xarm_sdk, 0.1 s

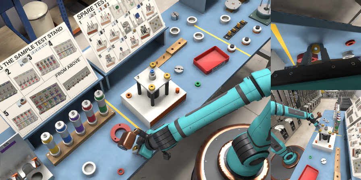R 494 331 18, 56 11 -82, -19 98 0, 24. Camera 134 782 1216, 35 -49 -80, -86 -50 -7
arm.set_servo_cartesian([493.8, 331.0, 17.8, 179.7, 34.9, -169.3])
arm.set_gripper_position(187)

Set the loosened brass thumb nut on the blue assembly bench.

arm.set_servo_cartesian([491.0, 327.3, 37.0, 180.0, 30.8, -163.8])
arm.set_gripper_position(0)
